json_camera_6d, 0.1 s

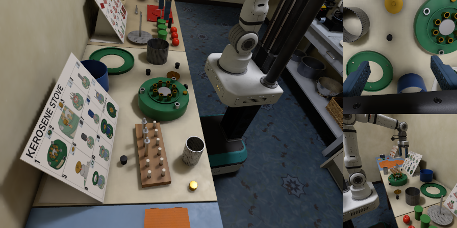R -31 -412 874, -13 67 73, 23 74 -63, 89. Base. Camera 722, 13 -67 -73
{"arm": {"position": [-0.031, -0.412, 0.874], "rotation": [0.964, -0.090, 0.250, 0.233, 0.740, -0.631], "gripper": 0.089}, "base": [0.000, 0.000, 0.000]}

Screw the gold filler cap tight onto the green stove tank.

{"arm": {"position": [-0.023, -0.382, 0.858], "rotation": [0.953, -0.123, 0.277, 0.275, 0.735, -0.620], "gripper": 0.049}, "base": [0.000, 0.000, 0.000]}
